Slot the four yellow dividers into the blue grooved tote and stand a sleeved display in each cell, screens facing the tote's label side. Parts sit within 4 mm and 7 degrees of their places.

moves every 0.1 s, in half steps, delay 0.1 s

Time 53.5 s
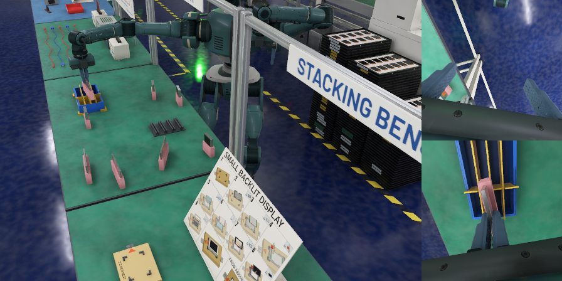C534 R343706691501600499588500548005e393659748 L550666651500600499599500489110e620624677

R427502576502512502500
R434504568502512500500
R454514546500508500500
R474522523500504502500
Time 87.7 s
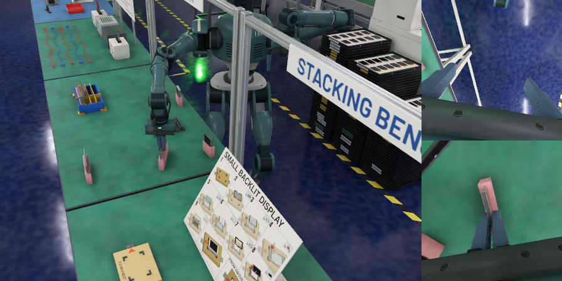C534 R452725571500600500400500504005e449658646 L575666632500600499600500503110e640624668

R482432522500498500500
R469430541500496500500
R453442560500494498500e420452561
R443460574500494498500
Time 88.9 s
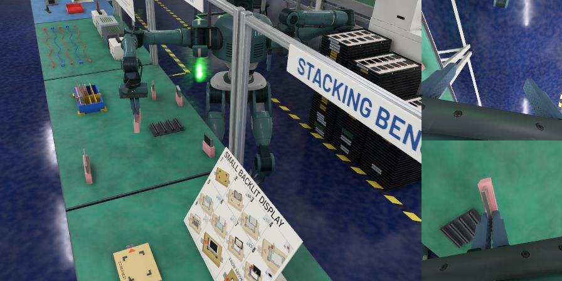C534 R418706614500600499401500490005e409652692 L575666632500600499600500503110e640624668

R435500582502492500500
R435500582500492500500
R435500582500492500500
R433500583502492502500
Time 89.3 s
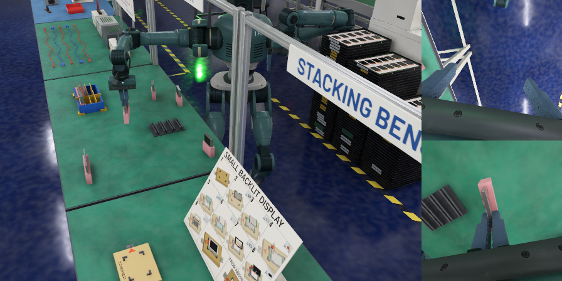C534 R403706632500600499401500484005e404661710 L575666633500600499600500503110e640624668

R435500582502494502500e501544565
R435500582502494500500e505550558
R435500582502492500500e509544553
R433500583500492500500e509524555
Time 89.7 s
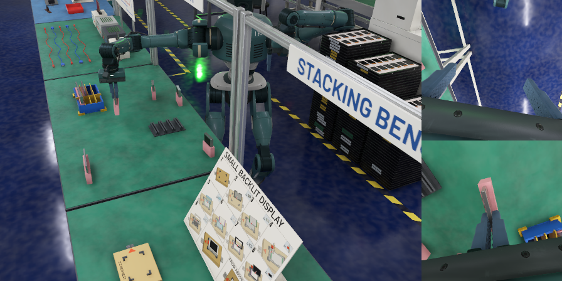C534 R388705651500600500402500478005e405671724 L575666633500600499600500503110e640624668

R431500585502492502500e509506557
R433498585502492502500e508492551
R433496583500492500500e507478547
R433496583500492500500e509474545
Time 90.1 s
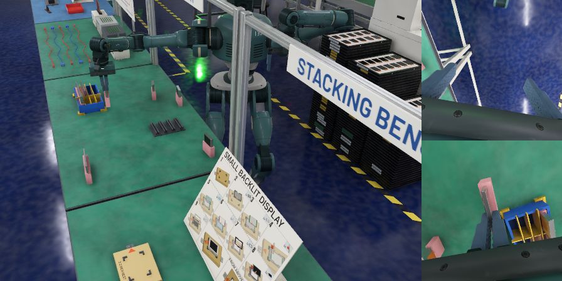C534 R373706669500600500404500472005e407670736 L575666633500600499600500503110e640624668

R433498583502492502500e510472539
R433498583500492502500e508480531
R435498582500492502500
R435500582500494500500
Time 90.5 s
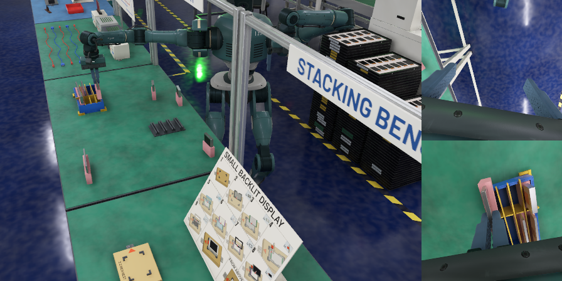C534 R357706688500600500406500466005e409666743 L575666633500600499600500503110e640624668

R438502578500494500500
R445504570502492502500
R461514549502494502500
R478524525
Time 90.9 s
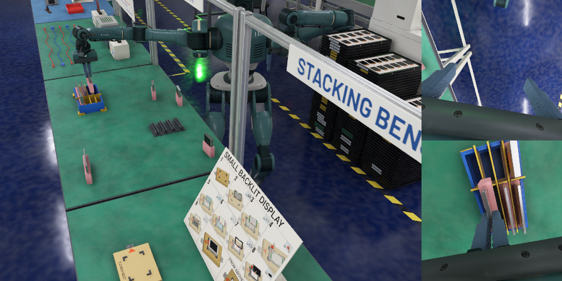C534 R344706704500600500408500461005e409664743 L575666633500600499600500503110e640624668

R491518508
hold
hold
hold
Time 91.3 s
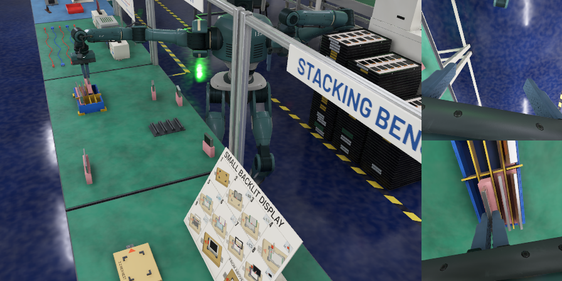C534 R343709706500600501408500461005e409664743 L575666633500600499600500503110e640624668

hold
R502502498
R503504495502500502500
R504506497
R502510500502500502500e500512500
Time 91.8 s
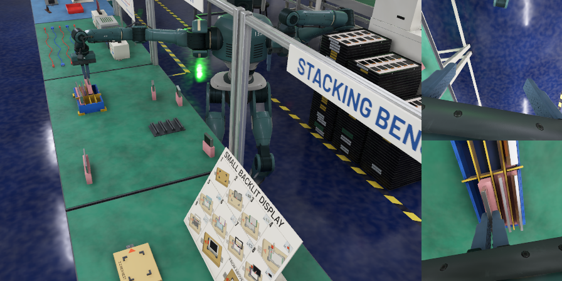C534 R343710705499600502408500460005e409664743 L575666633500600499600500503110e640624668

R500512500e500508500
R500510498e500500500
R500510500e500502500
R500510500
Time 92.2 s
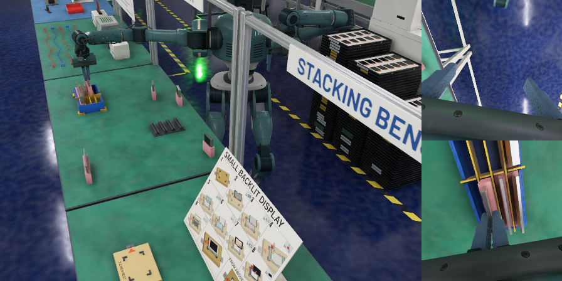C534 R343713705498600502408499460005e409666743 L575666633500600499600500503110e640624668

R500512500
R502512500
R500510500
R500510500
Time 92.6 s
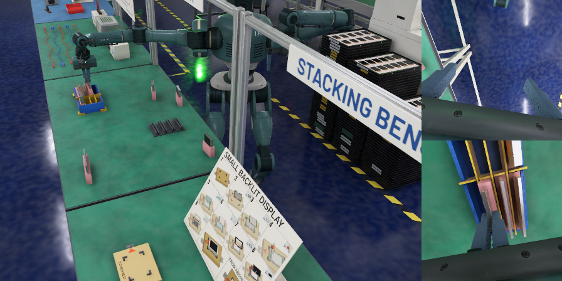C534 R343715705498600502408499460005e409666743 L575666633500600499600500503110e640624668

R500510500
R500510500
R500510500
R500510500
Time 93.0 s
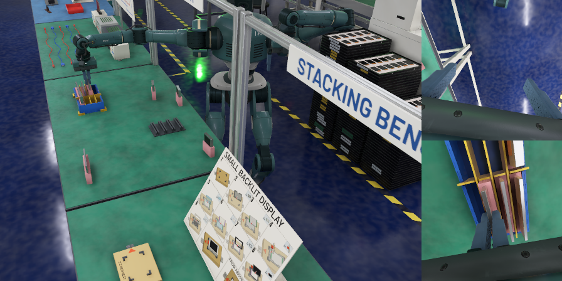C534 R343718705498600502408499460005e409667743 L575666633500600499600500503110e640624668

R500510500
R500512502
R500512502
R500510500
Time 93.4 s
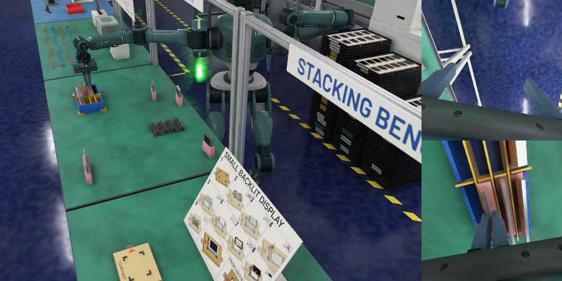C534 R343720705498600502408499461005e409667743 L575666633500600499600500503110e640624668

R500510498
R502510500
R502510500
R500510500
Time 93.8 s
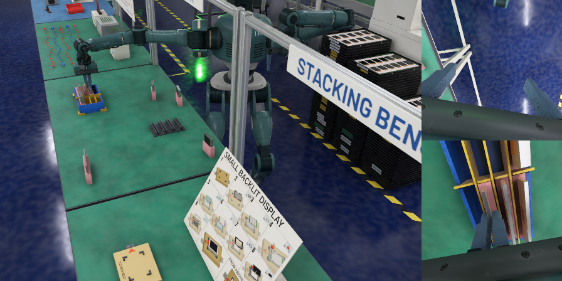C534 R343723705498600502408499460005e409668744 L575666633500600499600500503110e640624668

R498510500500498498510
R500508500500498498509
R502504500500500500500
hold
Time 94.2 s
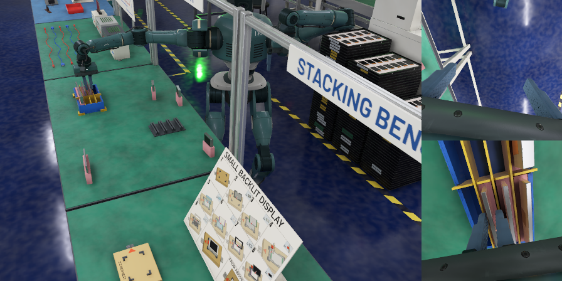C534 R343725705499600502408500460014e409668743 L575666633500600499600500503110e640624668

R500500500
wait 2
R500496500
R500476500
R502458498e500498500
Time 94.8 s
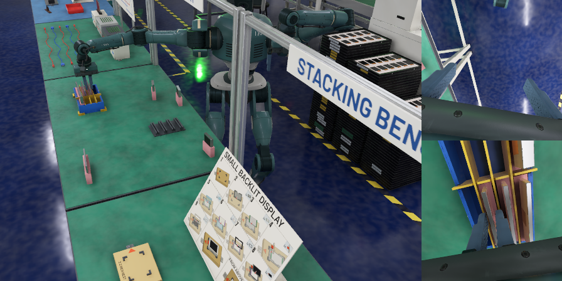C534 R343722705499600502408500460014e409667743 L575666633500600499600500503110e640624668

R512456489
R530466478500500500522
R557482458
R579494437500498500500
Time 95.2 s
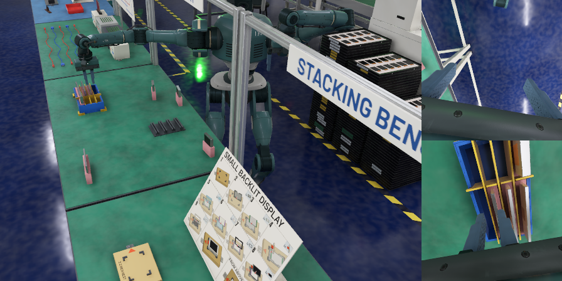C534 R350715700499600502408500460029e410667746 L575666633500600499600500503110e640624668

R592500429e507508515
R595502426e503512504
R593502426500498498500e499508496
R593500426e496504489
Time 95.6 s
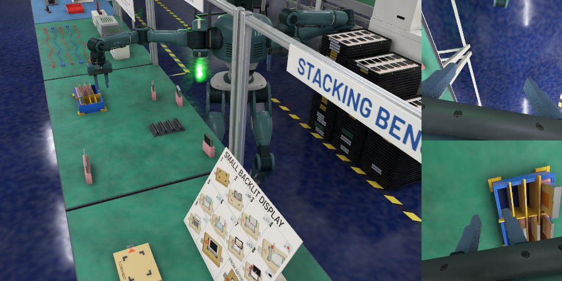C534 R371715684499600502409500458036e411668748 L575666633500600499600500503110e640624668

R595500426500498498500
R595500424498498498500
R595502426
R593502426500498498500e482494453
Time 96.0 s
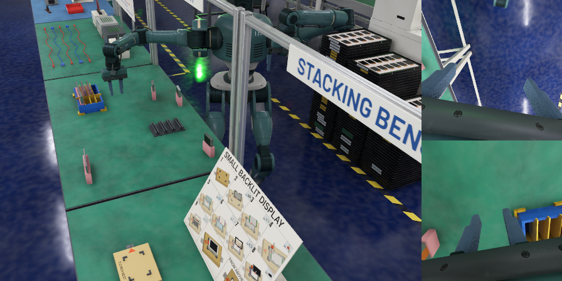C534 R392715668499600502410500457036e408667742 L575666633500600499600500503110e640624668

R593500426500496498500e482492442
R593500426e484492430
R595500424498498500500
R593500426498498500500
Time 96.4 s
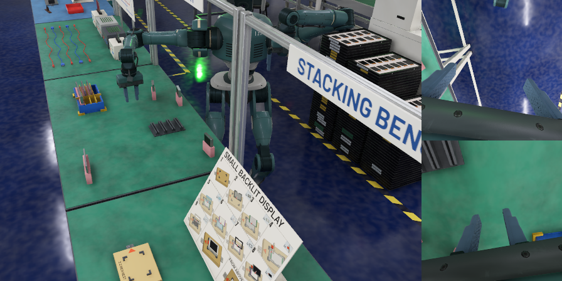C534 R414715652499600502410500456036e405665726 L575666633500600499600500503110e640624668

R593500426
R593500426500498498500
R592500429500496498500
R592500427
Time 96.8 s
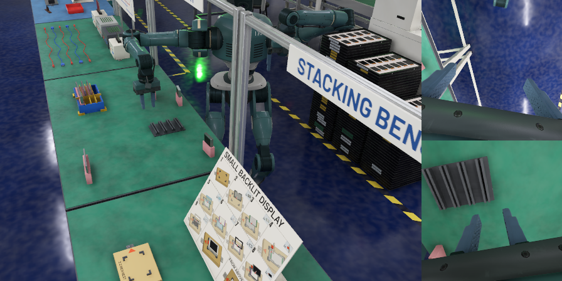C534 R435715636499600502411500454036e405660705 L575666633500600499600500503110e640624668

R593500426498498498500
R593498426
R592498427e543478400
R592500427498498500500e552478402
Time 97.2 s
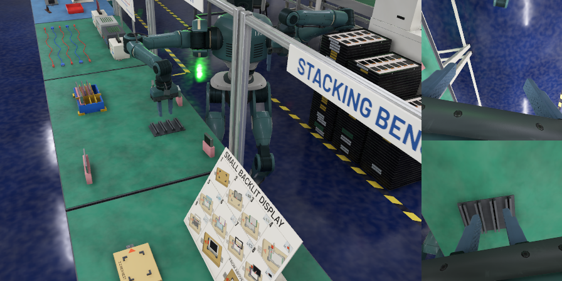C534 R456715620500600501412500453036e413656681 L575666633500600499600500503110e640624668

R593498426498496500500
R593500426
R593500426500498498500
R593500426
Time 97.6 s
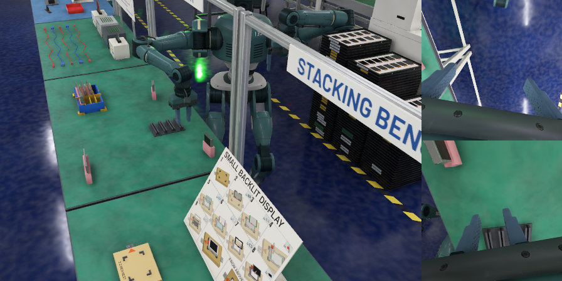C534 R477715603500600501413500451036e428654661 L575666633500600499600500503110e640624668

R588502430498498498500
R581500435
R562500451498498500500
R540500468
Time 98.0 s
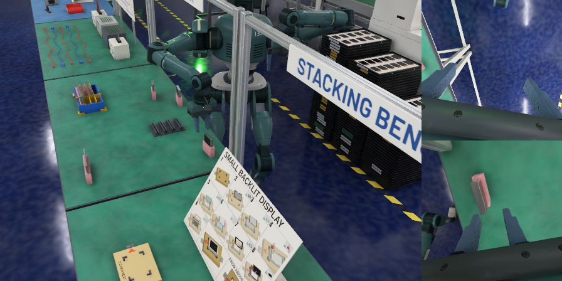C534 R495715590500600501413500450036e446655648 L575666632500600499600500503110e640624668

R519500484
hold
hold
hold
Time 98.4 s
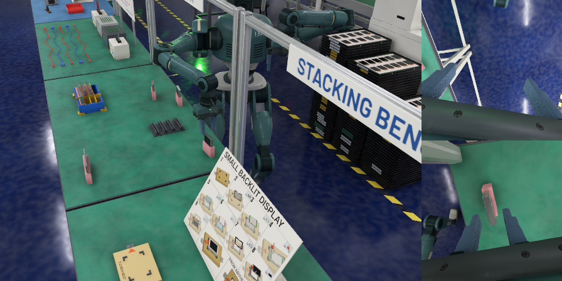C534 R498715588500600500413500450036e449655646 L575666633500600499600500503110e640624668

hold
hold
R504520499
R506540501500500500489
R506544501
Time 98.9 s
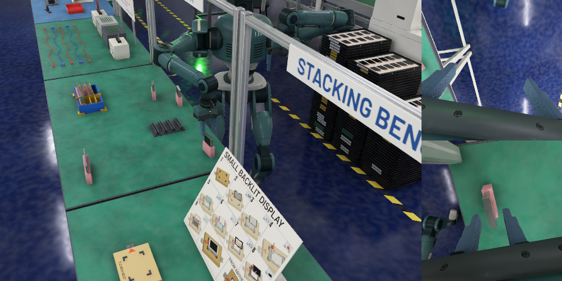C534 R498719588500600500413500450033e450657646 L575666633500600499600500503110e640624668

R502536500
R500520500
R500506500
hold
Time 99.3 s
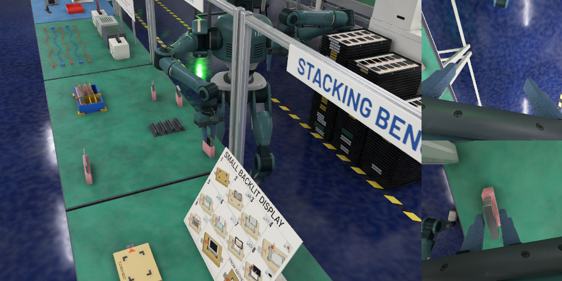C534 R499724588500600500413500450025e450659646 L575666633500600499600500503110e640624668

R500500500500500500483
hold
hold
hold
hold
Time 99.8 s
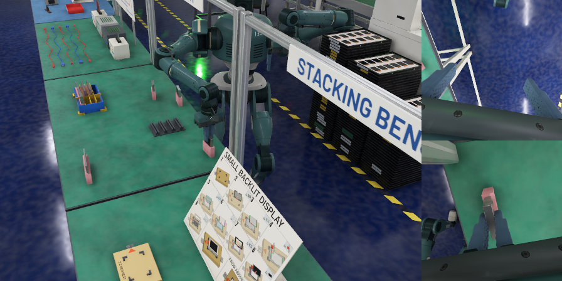C534 R499724588500600500413500450011e450659646 L575666633500600499600500503110e640624668

hold
R498476500
R495450503
R485428509
R473422518
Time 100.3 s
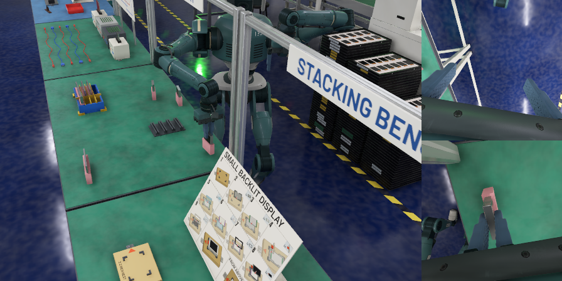C534 R498717589500600500413500450011e448655647 L575666632500600499600500503110e640624668

R456424527
R442434538500502500500e443466540
R428450547e432476550
R418462551e430488557
